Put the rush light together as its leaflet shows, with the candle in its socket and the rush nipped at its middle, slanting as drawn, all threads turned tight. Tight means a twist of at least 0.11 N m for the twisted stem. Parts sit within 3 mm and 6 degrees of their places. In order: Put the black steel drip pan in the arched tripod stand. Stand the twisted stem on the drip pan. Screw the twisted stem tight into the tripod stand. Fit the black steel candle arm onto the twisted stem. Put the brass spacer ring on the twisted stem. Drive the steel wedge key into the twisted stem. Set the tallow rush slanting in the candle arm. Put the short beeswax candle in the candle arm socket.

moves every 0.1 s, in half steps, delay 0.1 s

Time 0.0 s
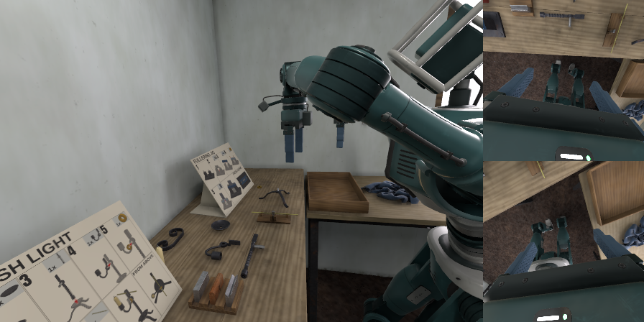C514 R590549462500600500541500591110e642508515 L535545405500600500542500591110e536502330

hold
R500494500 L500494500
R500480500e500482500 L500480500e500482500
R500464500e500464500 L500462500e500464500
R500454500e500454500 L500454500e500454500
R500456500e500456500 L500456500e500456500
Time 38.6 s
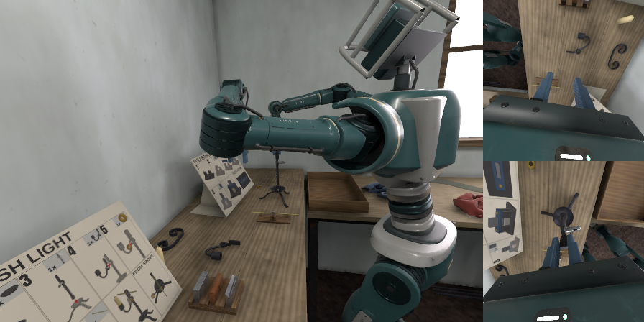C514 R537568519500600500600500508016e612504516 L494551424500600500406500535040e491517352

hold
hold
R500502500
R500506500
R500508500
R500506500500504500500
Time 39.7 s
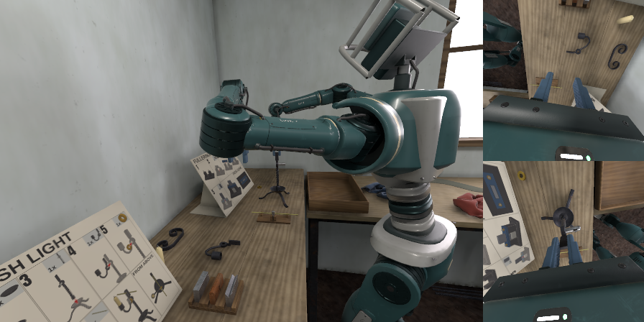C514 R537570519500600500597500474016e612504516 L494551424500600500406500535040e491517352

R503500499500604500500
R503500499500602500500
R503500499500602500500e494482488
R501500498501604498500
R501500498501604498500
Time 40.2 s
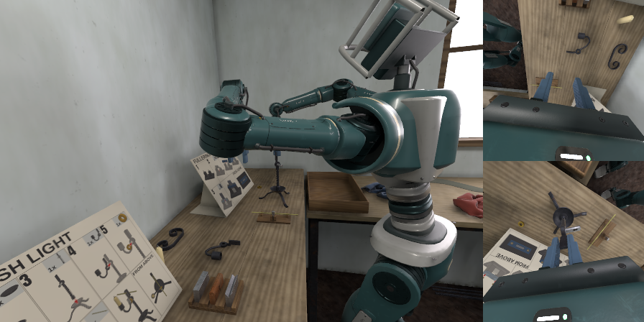C514 R538570518499600499535500406016e611500513 L494551424500600500406500535040e491517352

R500500500500602500500
R500500500500602500500e498494496
R499500497500602500500
R499500497500604500500e500500500
R499500497501604498500
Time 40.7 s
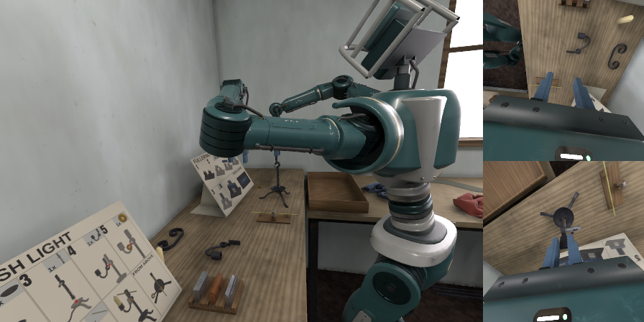C514 R538570518500600499444499417016e610497511 L494551424500600500406500535040e491517352

R498500499500604500500e498500499
R498500499502604501500e499502502
R498500499500602500500e499504502
R498500499500602500500e498500499
R498500499500604500500e497498498
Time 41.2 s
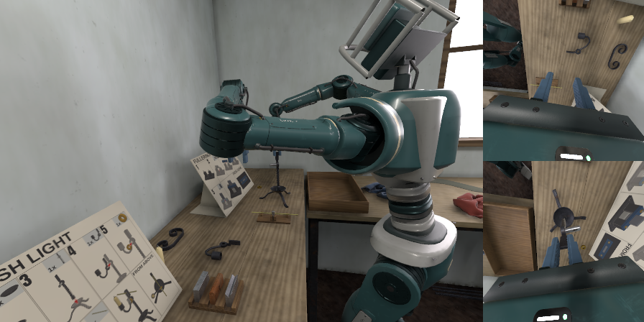C514 R538570518500600499400500499016e610497511 L494551424500600500406500535040e491517352

R499500502501604498500e497502501
R499500502501604498500
R499500502500602500500
R499500502501598498500
R497498501501574498500
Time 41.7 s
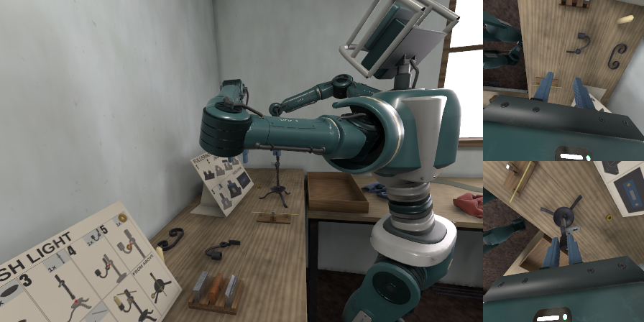C514 R537570518500600499434501575016e609496510 L494551424500600500406499535040e491516352

R499498502500544500512
R499500502500520500500
hold
hold
R500500500501496498500
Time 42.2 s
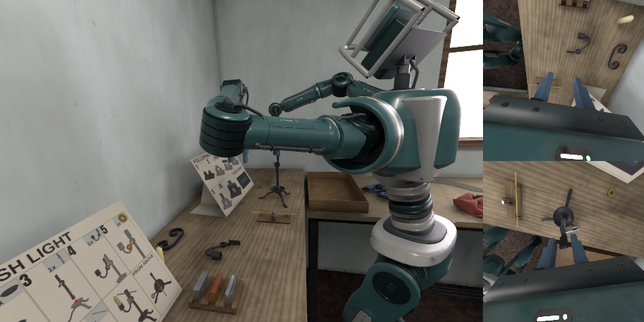C514 R537570518500600499477501597028e608494508 L494551424500600500406500535040e491516352

R500500500500474500500
R501500498500446500500
R501500498500420500500
R500500500500402500500
R500500500500394500500
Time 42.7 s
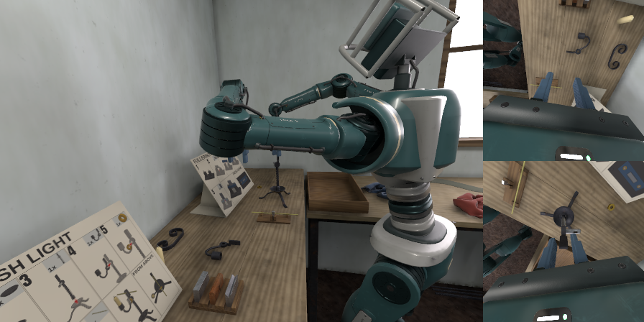C514 R537570518500600499444501583028e609496510 L494551424500600500406500535040e491516352

R500502500500394500500
R500500500498394499500
R500500500498394499500
R500500500500394500500
R500502500500394500500
